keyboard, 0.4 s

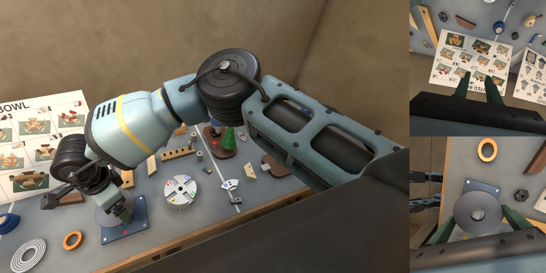R -242 479 208, -1 100 0, -76 -1 64, 103. L -510 260 192, -21 81 54, -94 -1 -35, 33. Base. Head -20 45. Camera 571, 0 71 70, 100 0 0

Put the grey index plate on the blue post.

R> f10 x10
